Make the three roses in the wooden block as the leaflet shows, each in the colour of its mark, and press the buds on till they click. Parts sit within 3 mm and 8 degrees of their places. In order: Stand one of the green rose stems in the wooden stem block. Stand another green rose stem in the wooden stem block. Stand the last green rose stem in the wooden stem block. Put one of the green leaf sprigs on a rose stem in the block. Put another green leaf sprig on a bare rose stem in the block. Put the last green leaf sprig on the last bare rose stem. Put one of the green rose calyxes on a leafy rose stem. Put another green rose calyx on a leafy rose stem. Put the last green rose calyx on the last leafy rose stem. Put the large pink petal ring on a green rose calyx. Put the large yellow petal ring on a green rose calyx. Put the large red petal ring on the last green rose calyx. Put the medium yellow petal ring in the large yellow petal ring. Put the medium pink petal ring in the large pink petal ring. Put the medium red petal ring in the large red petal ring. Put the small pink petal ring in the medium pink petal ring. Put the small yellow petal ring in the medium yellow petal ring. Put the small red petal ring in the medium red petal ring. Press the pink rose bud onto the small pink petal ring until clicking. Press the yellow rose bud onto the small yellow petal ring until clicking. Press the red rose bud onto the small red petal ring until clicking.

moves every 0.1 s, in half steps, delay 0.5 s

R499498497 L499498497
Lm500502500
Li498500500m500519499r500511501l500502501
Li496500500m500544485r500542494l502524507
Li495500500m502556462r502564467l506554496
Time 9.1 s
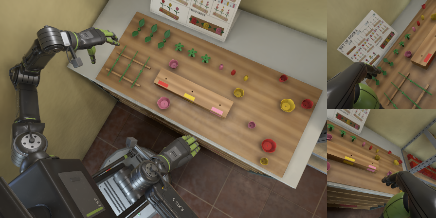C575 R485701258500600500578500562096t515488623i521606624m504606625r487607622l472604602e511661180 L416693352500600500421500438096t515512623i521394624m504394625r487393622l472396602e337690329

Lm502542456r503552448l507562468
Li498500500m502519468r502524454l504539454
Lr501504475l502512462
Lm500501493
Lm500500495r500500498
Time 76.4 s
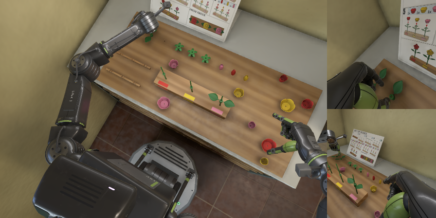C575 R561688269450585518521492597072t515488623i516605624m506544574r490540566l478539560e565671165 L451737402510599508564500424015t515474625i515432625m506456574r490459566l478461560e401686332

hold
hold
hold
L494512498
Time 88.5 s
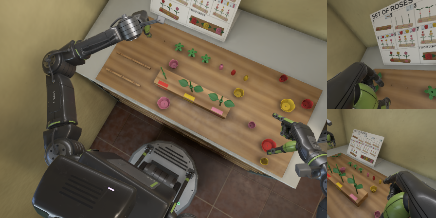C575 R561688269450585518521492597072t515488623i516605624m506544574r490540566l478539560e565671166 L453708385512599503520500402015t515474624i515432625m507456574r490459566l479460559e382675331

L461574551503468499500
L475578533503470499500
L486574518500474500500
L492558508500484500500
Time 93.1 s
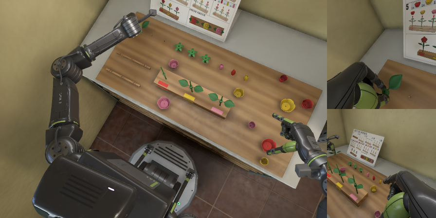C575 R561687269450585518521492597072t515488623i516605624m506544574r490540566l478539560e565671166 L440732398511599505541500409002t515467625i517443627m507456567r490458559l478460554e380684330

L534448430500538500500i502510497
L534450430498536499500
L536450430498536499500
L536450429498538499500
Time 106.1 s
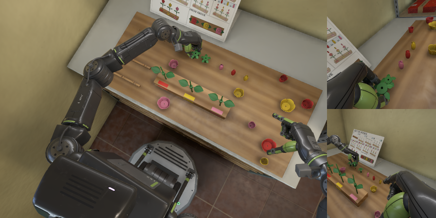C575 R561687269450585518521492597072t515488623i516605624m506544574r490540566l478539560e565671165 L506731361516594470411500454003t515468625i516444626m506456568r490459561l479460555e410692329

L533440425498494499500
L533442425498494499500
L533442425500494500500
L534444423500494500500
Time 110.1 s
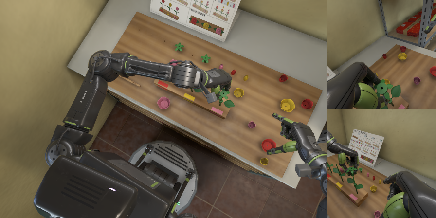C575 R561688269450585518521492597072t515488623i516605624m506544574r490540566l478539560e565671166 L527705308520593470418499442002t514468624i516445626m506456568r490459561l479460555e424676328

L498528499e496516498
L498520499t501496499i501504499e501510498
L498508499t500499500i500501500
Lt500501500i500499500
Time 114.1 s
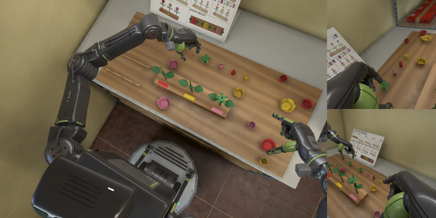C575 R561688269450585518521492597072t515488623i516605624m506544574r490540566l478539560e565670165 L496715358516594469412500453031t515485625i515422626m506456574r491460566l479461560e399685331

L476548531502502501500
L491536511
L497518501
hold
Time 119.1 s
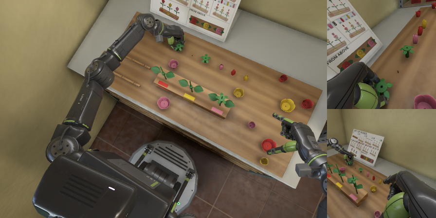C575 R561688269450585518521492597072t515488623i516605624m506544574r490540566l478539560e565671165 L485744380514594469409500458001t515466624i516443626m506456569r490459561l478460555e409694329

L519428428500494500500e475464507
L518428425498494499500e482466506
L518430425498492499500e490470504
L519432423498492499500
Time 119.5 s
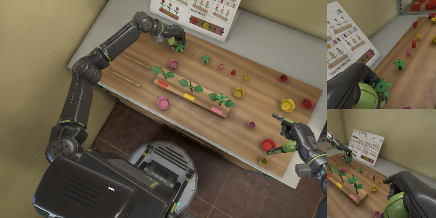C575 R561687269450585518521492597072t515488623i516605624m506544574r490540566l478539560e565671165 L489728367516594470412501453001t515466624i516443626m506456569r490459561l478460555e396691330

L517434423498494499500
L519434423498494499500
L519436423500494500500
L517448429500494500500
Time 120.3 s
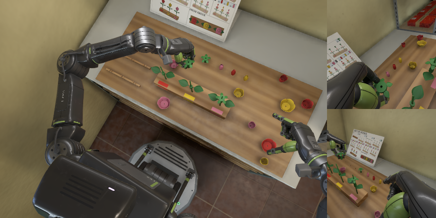C575 R561688269450585518521492597072t515488623i516605624m506544574r490540566l478539560e565671166 L497700335519594472417501444001t515466624i516443626m506456569r490459561l478460555e394677333

hold
hold
hold
hold
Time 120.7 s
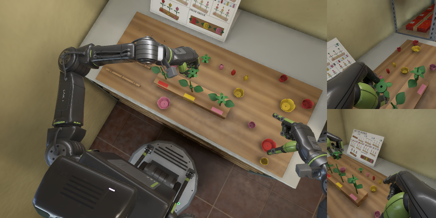C575 R561688269450585518521492597072t515488623i516605624m506544574r490540566l478539560e565671166 L500696326520594472418500442001t515466624i516443626m506456569r490459561l478460555e397675333

L493502495503500499500
L489508491506500500500
L483510489506500500500
L483510489506500500500
L488508493504500500500
L494508498
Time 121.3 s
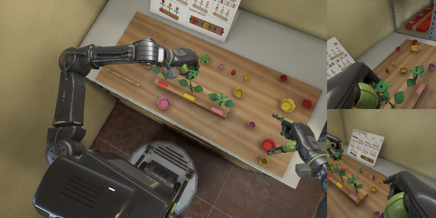C575 R561688269450585518521492597072t515488623i516605624m506544574r490540566l478539560e565671166 L500697326520594472418501442001t515466624i516443626m506456569r490459561l478460555e397675333

L498508499
L498510499
L496510498e498500499
L496508498e496496500
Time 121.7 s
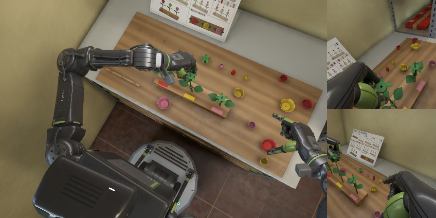C575 R561687269450585518521492597072t515488623i516605624m506544574r490540566l478539560e565671166 L497700324520595477418503442001t515466624i516443626m506456569r490459561l478460555e394676333

Le500500500
hold
L498498499
L497500501
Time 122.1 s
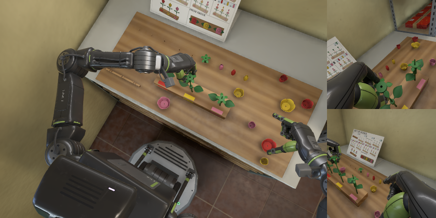C575 R561688269450585518521492597072t515488623i516605624m506544574r490540566l478539560e565670166 L497702324520595477418503442001t515466624i516443626m506456569r490459561l478460555e394677332

L497500501
L498510499
L498524499
L498536499
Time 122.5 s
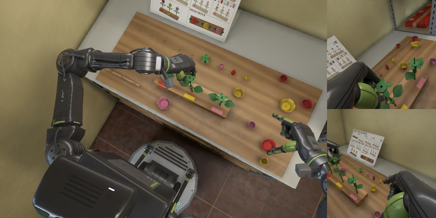C575 R561687269450585518521492597072t515488623i516605624m506544574r490540566l478539560e565671166 L497703324520595477418503442001t515466624i516443626m506456569r490459561l478460555e393677332

L497544501
L497542501
L498538499
L498528499
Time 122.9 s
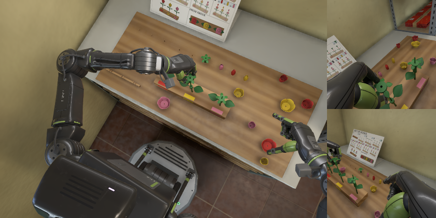C575 R561688269450585518521492597072t515488623i516605624m506544574r490540566l478539560e565671166 L497705324520595477418503442001t515466624i516443626m506456569r490459561l478460555e393678332

L498518499t501496499i501504499
L498508499t500499500i500501500
L498502499t500501500i500499500
Lt500503500i500497500
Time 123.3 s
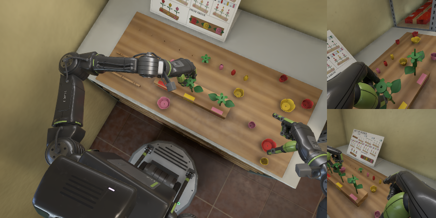C575 R561688269450585518521492597072t515488623i516605624m506544574r490540566l478539560e565671166 L498715324520595477418503442001t515466624i516443626m506456569r490459561l478460555e393684332

Lt500505500i499495500
Lt500517499i499482499m500500502r500500502l500500502
Lt500516500i499482500m500501503r500501503l501501503
Lm500501504
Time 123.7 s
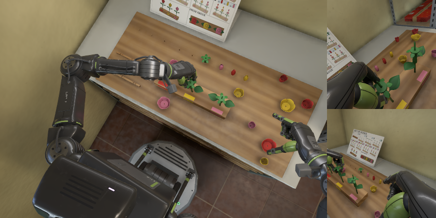C575 R561688269450585518521492597072t515488623i516605624m506544574r490540566l478539560e565671166 L498718324520595477418503442002t515466625i516442626m506456569r490459561l478460555e392685331

Lm500501503r500500502l501501503
Lm500500502r500500502
Lm500500502
hold
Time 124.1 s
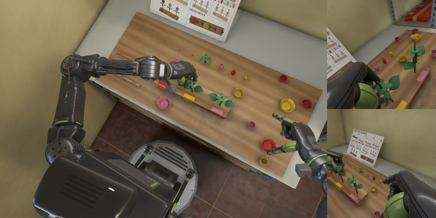C575 R561688269450585518521492597072t515488623i516605624m506544574r490540566l478539560e565671166 L498718324520595477418503442017t515476624i515432626m506456570r490459562l478460556e392685331

Lr500500501
hold
hold
L496482500
L496464500
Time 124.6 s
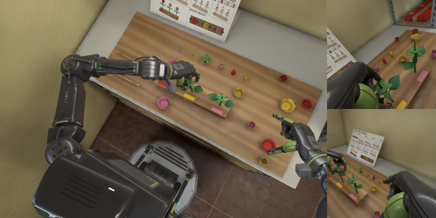C575 R561688269450585518521492597072t515488623i516605624m506544574r490540566l478539560e565671166 L498718324520595477418503442030t515485624i515422626m506457574r490460566l479461560e393685331

L498448499e507466505
L499438502500502500500
L502430512498504499500
L506432522497508501500
L515462543497512501500
L521496563497512501500
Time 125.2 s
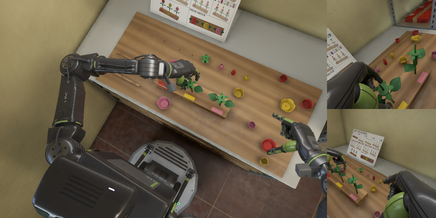C575 R561688269450585518521492597072t515488623i516605624m506544574r490540566l478539560e565671166 L497713324520595477418503442030t515485624i515422626m506457575r490460566l479461560e393681332

L526530574497512501500
L525552575498512499500
L524566573498512499500
L523572568498510499500
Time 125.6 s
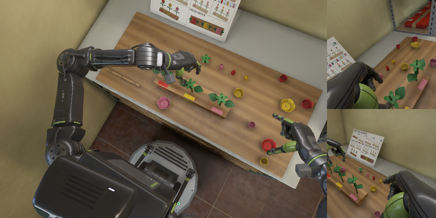C575 R561687269450585518521492597072t515488623i516605624m506544574r490540566l478539560e565671166 L499699328519595475416502446030t515485624i515422626m506457575r490460566l479461560e396675333

L521576563498508499500
L518578560
L517580553
L515578543
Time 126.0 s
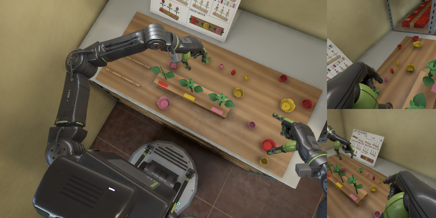C575 R561688269450585518521492597072t515488623i516605624m506544574r490540566l478539560e565671166 L506709346515594470410500456030t515485624i515422626m506457575r490460566l479461560e405681332

L506562526
L501542509
L497520501
hold
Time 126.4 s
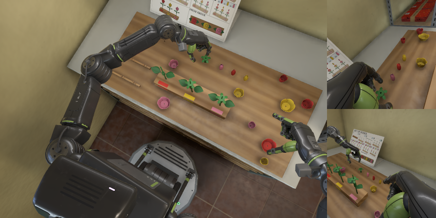C575 R561688269450585518521492597072t515488623i516605624m506544574r490540566l478539560e565671166 L511727360514594468409500459030t515485624i515422626m506457575r490460566l479461560e416688329

L498496499
hold
hold
hold
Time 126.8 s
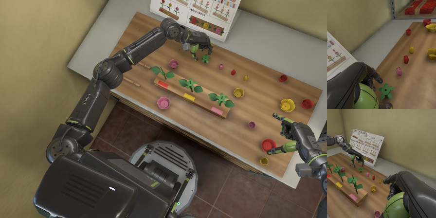C575 R561688269450585518521492597072t515488623i516605624m506544574r490540566l478539560e565671166 L512737363514594469409500459030t515485624i515422626m506457575r490460566l479461560e421693326

L506504500
L516514502
L515522500
L506526500
L500530500
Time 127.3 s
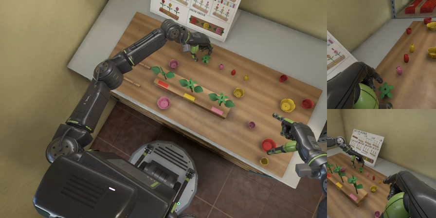C575 R561688269450585518521492597072t515488623i516605624m506544574r490540566l478539560e565671166 L512737363514594469409500459030t515485624i515422626m506457575r490460566l479461560e421693326

L498530499
L496526498
L496520498
L499512497
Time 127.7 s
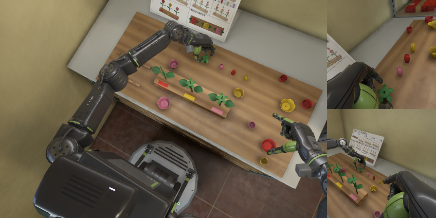C575 R561688269450585518521492597072t515488623i516605624m506544574r490540566l478539560e565671166 L516743364514594469409500458030t515485624i515422626m506457575r490460566l479461560e427694324

L499502497
hold
Lt500495500i500506500
hold
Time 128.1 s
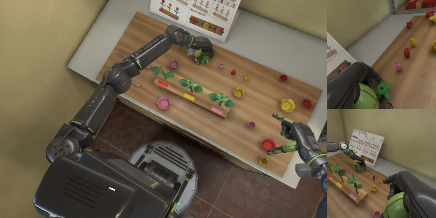C575 R561688269450585518521492597072t515488623i516605624m506544574r490540566l478539560e565671166 L515748364514594469409500458030t515485624i515422626m506457575r490460566l479461560e428696322

Lt500495500i500506500
Lt500495500i500507500
Lt500496500i500506500
Lt500496500i500507500
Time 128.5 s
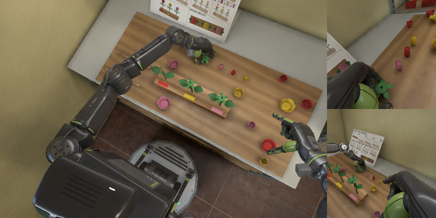C575 R561688269450585518521492597072t515488623i516605624m506544574r490540566l478539560e565671166 L516749364514594469409500458027t515483625i515425626m506457574r490460566l479461560e429696322

Lt500495500i501507500
Lt500495500i501507500
Lt500495500i501507500
Lt499495500i500507500
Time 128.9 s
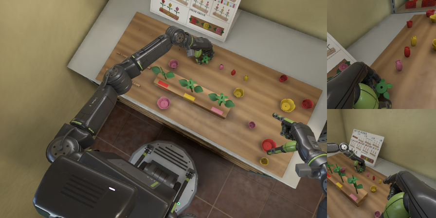C575 R561688269450585518521492597072t515488623i516605624m506544574r490540566l478539560e565671166 L516749364514594469409500458017t515477625i515433626m506457574r490460566l479461560e429696322

Lt499495500i500507500
Lt500495500i500504500
Lt500494500i500502499
Lt501494500
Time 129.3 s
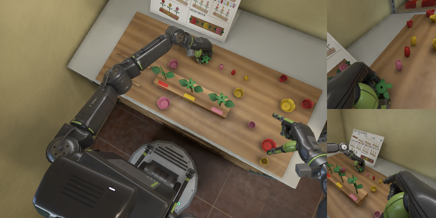C575 R561688269450585518521492597072t515488623i516605624m506544574r490540566l478539560e565671166 L516749364514594469409500458008t515472625i516441626m506457574r490460566l479461560e429696322

Lt500496499i501508498
Lt501496498i502511497m500500498r500499498l500500498
Lm500500497r500500497
Li502510497m500500497l500500497
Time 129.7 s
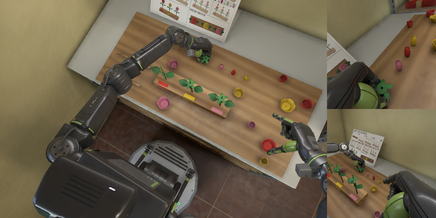C575 R561688269450585518521492597072t515488623i516605624m506544574r490540566l478539560e565671166 L516749364514594469409500458003t515467625i516442627m506457574r490460566l479461560e429696322

Lt501495499m500500497r500500497
hold
Li501508498m500499498l500499498
L496496498
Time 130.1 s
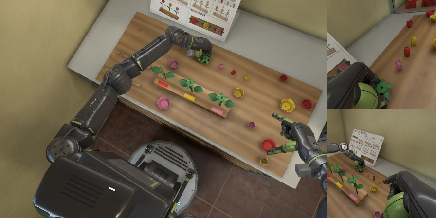C575 R561688269450585518521492597072t515488623i516605624m506544574r490540566l478539560e565671166 L516749364514594469409500458002t515467624i516444626m506457572r490460564l479461558e429696322

L496484498e496488505
L493466497
L480444492500496500500r500499499
L465430485500494500500
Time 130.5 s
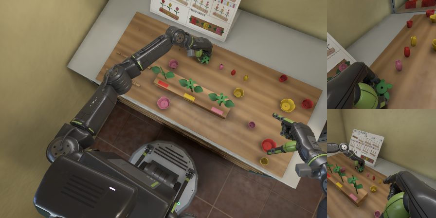C575 R561688269450585518521492597072t515488623i516605624m506544574r490540566l478539560e565671165 L516749364514594469409500458002t515467624i516444627m507456569r490460562l478460556e429696322

L451424477501494498500
L444424472500494500500
L441424471498492499500e421468519
L441426469498492499500
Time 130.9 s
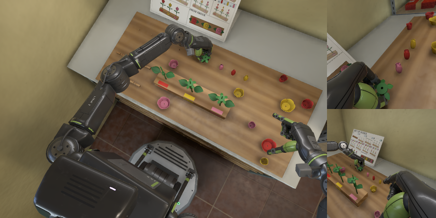C575 R561688269450585518521492597072t515488623i516605624m506544574r490540566l478539560e565671166 L513740363515594469410500457003t515468625i516444627m506456569r490459561l478460555e423694325

L439428470500494500500
L437428469498494499500
L437428469498494499500
L435430469499494502500
